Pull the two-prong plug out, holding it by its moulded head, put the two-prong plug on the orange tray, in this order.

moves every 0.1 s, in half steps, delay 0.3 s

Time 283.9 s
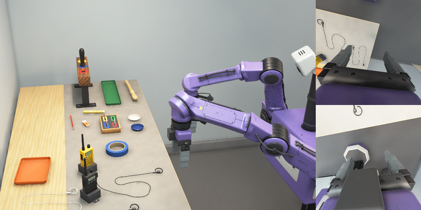C527 R537738666500600500477500597094e615659645 L521714566500600500523500403094e600685556

hold
R500496500 L500496500
R500488500e500488500 L500488500e500488500
R500476500e500476500 L500476500e500474500
R500460500e500458500 L500460500e503456499
R502448501e500448500 L500446500e497452501
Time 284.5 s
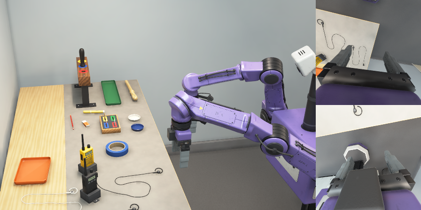C527 R537738666500600500477500597094e615659645 L521714566500600500523500403094e600686556

R500434500e502442501 L500432500e493456505
R500428500e503440502 L500430500e490460506
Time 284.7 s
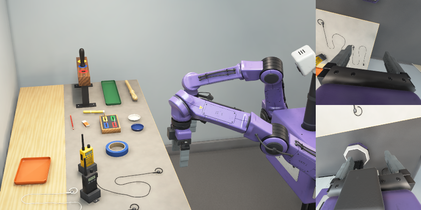C527 R537736666500600500477500597094e615658645 L521712566500600500523500403094e600684556

R500432500e503442502 L500434500e493456505
R500438500e502442501 L500440500e496452502
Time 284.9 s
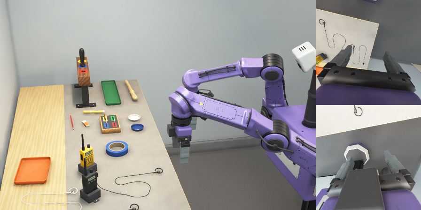C527 R537733666500600500477500597094e615654645 L521708566500600500523500403094e600681556

R500442500e500442500 L500442500e497446501
R500442500e500442500 L500442500e500444500
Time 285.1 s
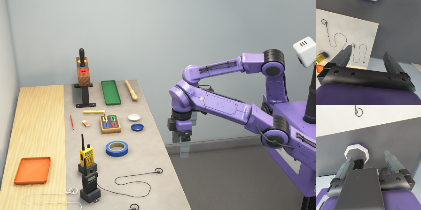C527 R537727666500600500477500597094e615649645 L521702566500600500523500403094e599677556

R500446500e500442500 L500444500e503438499
R500446500e500442500 L500444500e503438499
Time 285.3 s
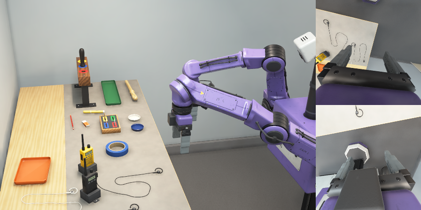C527 R537722666500600500477500597094e615644645 L521698566500600500523500403094e599673556

R501444498e500442500 L500442500e503440499
R501440498e502442501 L500440500e497446501
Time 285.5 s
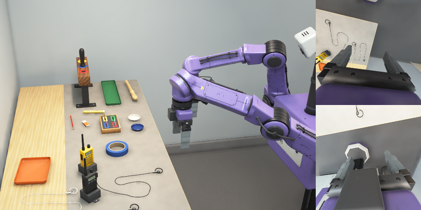C527 R537717666500600500477500597094e615640645 L521693566500600500523500403094e599669556

R501440498e502442501 L500440500e498446499
R500440500e500442500 L500440500e497446501
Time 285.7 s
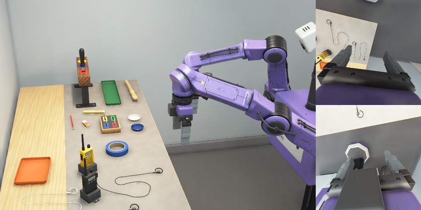C527 R537713666500600500477500597094e615635645 L521688566500600500523500403094e599664556

R500442500e500442500 L500442500e503438499
R502442501e500442500 L500442500e500440500
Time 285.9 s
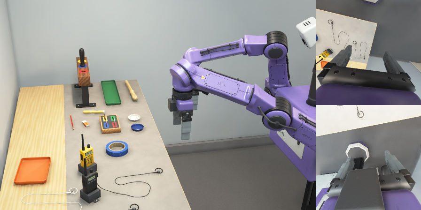C527 R537708666500600500477500597094e615631645 L521684566500600500523500403094e599659556

R502444501e500442500 L500444500e503438499
R502448501e498444499 L500446500e506434497
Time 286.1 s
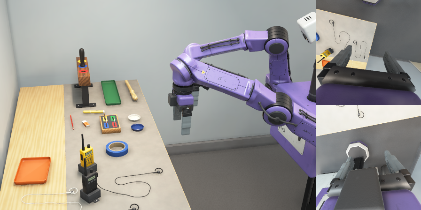C527 R537703666500600500477500597094e615626645 L521679566500600500523500403094e599655556

R500456500e495446497 L501456498e511424493
R500470500e495460497 L500468500e510440494
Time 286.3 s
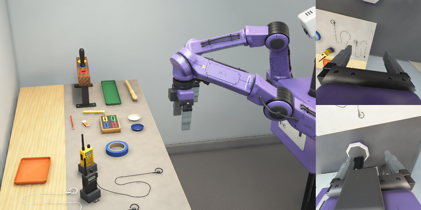C527 R537699666500600500477500597094e615621645 L521674566500600500523500403094e599650556

Le506464497
L500494500
